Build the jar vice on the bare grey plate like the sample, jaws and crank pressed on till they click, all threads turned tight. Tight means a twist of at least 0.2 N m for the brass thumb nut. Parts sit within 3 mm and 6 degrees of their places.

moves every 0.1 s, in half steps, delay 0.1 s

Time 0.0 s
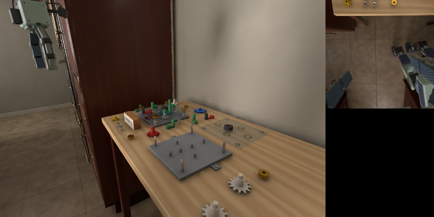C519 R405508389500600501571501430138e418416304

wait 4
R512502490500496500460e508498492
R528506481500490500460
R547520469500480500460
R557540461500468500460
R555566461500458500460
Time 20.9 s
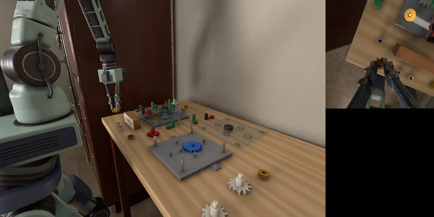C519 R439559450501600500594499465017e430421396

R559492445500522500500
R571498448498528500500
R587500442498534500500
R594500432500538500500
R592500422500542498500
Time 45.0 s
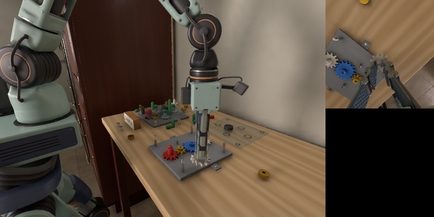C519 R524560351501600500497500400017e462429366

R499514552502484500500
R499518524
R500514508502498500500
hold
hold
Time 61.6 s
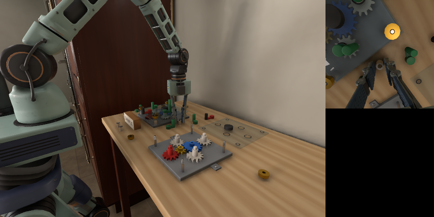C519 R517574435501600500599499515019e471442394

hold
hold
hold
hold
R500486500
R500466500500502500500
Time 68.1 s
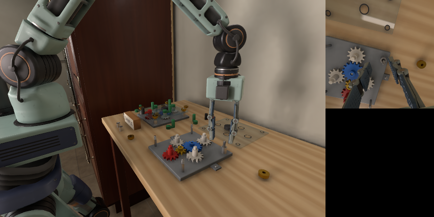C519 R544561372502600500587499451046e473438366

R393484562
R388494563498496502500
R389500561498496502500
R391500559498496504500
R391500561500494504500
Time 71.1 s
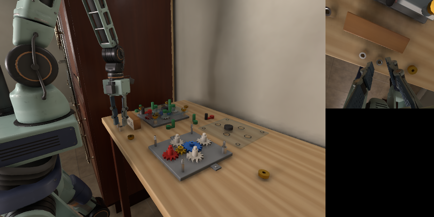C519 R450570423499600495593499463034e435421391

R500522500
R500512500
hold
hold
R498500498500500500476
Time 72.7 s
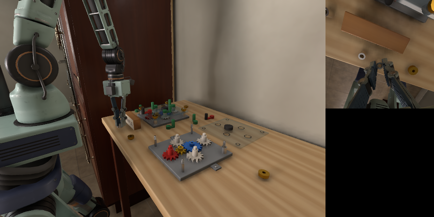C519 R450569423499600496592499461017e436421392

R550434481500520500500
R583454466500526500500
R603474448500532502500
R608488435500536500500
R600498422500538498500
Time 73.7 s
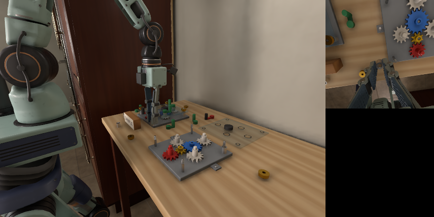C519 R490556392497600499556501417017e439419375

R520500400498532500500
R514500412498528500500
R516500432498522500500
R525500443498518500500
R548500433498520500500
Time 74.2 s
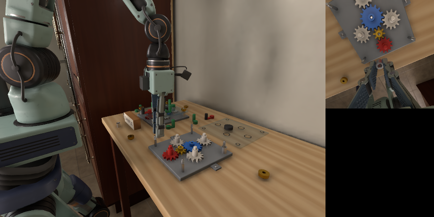C519 R496556368496600499533501406017e441419369

R566500422500524500500e551518473
R566504422500522500500
R554506435498516500500
R531512461498508498500
R514518482498504498500
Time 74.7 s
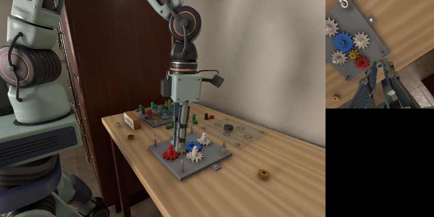C519 R511556350495600500515501401017e453424364

R504514496
hold
hold
hold
R500500500
R500502498
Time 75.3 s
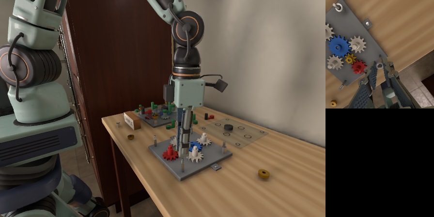C519 R512559349496600499514500401017e456426363

R500506496
R500508496
R502510498
R500512500
R500512500
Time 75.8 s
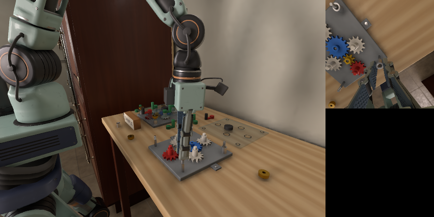C519 R512561348496600499514500401017e458426363

R500510500
R500510500
R500510500
R500512500
R500512500
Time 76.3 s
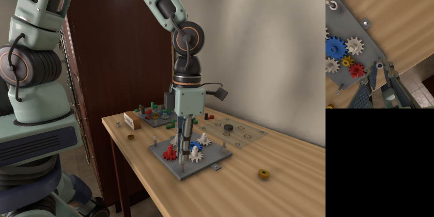C519 R512564348496600499514500401017e460428362

R500510500
R500510500
R500510500
R500512500
R500512500
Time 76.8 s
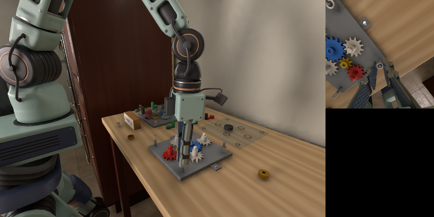C519 R512567348496600499514500401017e462429362

R500512500
R500510500
R500510500
R500510500
R500512500
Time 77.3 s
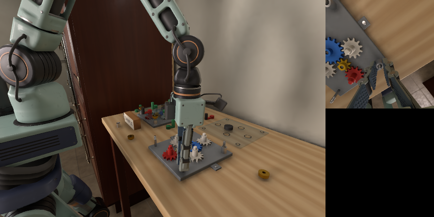C519 R512570348496600499514500401017e464430362

R500510500
R500506500
hold
hold
R500500500500500500512
hold
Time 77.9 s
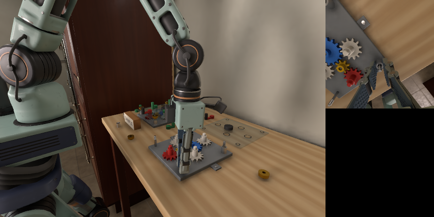C519 R513571348496600499514500401017e465431362

hold
hold
hold
hold
R500484500500500500517
R498466502500498500500
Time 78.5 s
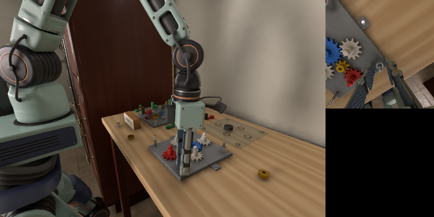C519 R512571348496600499514500401029e465431362

R490448512500494500500
R477438529500490500500
R457446557500486498500
R438466579502482498500
R436484581502480500500
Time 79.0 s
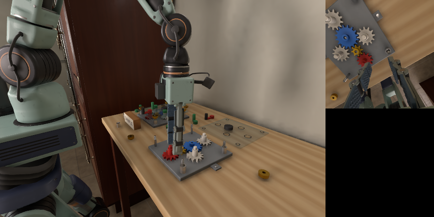C519 R505558357497600499523500403046e452423365

R446494571502480502500
R463500563502482502500
R477500563500484500500
R482500582500480500500
R482500602502476500500
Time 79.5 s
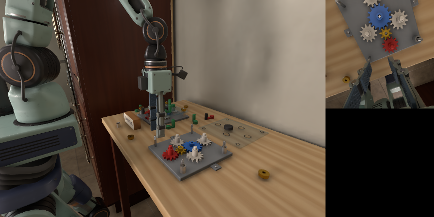C519 R494556376498600499540500408046e440419370

R473502611502472498500
R463500613502468498500
R453500613502468498500
R447500609504470500500
R444500593504472500500
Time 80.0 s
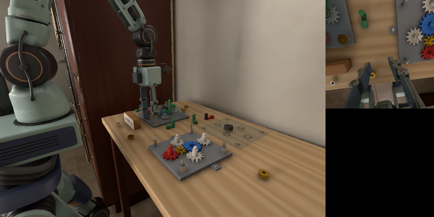C519 R484556407500600499564499423046e437418378

R440500579502476500500
R424500570502476498500
R408500566502476498500
R397502558502476500500
R397506548502478500500
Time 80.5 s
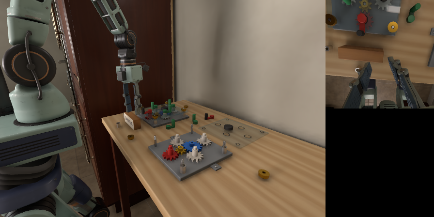C519 R463556427501600500580499440046e431418383

R411520532500484500500
R432532518500488502500
R462534511502492502500
R486528504
R498516500
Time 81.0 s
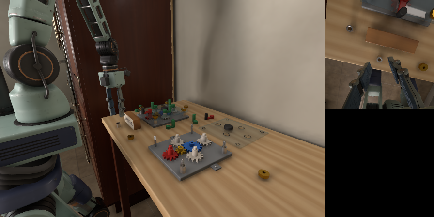C519 R444563434502600500587499451046e428418388

hold
hold
hold
R500514500500500500488
R500530500
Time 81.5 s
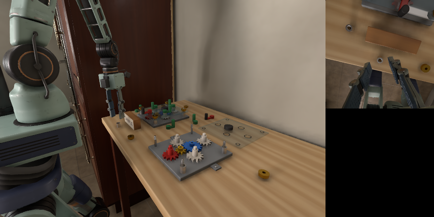C519 R444564434501600501587499451046e430419390

R500538500
R502538498
R500532498
R500522500
R500510500
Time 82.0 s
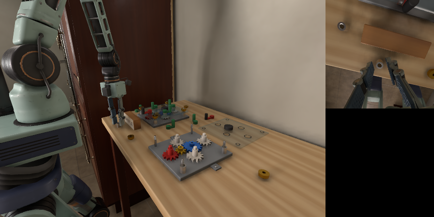C519 R444574433501600501587499451034e435423399

hold
hold
R500500500500500500475
hold
hold
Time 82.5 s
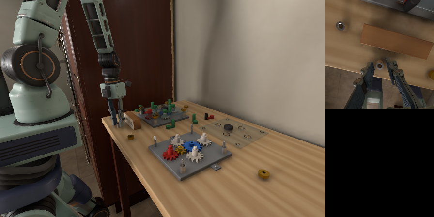C519 R444575433501600501587499451028e435424400

hold
hold
hold
hold
hold
R500486500
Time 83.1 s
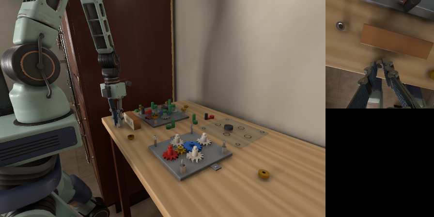C519 R444575433501600501587499451017e435424400

R500466500
R504442498500502500500
R514430494500506500500
R542436481500508500500
R573450466498508500500
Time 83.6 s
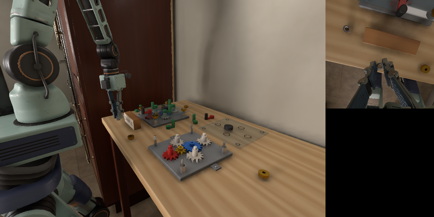C519 R446563433502600501586499449017e430419389

R591472450498510502500
R596488436500512500500
R592496426500514498500
R586498418498514498500
R580500410498512498500
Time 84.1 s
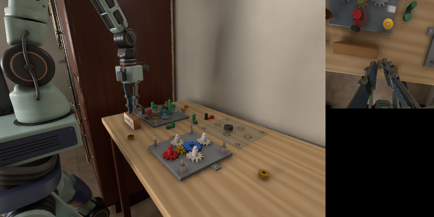C519 R469556419501600501580500441017e430417379

R572502406498512498500
R562502399498512498500
R552502401498510500500
R540502413498508500500
R528506431
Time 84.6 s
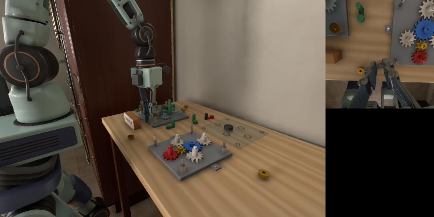C519 R488556393501600501573500432017e436417373

R515512458498502498500
R506516484
R502512496
hold
hold
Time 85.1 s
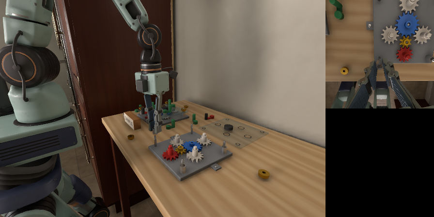C519 R492559382502600500572499430017e440419371

hold
R498502500
R498504500
R498508502
R498510502
R500512500
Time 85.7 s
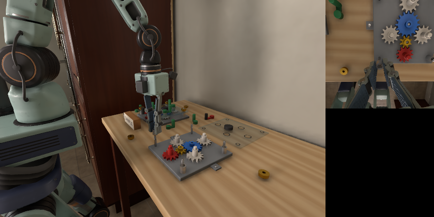C519 R492560383502600500572499430017e440419372

R500512500
R500510500
R500510500
R500510500
R500512500
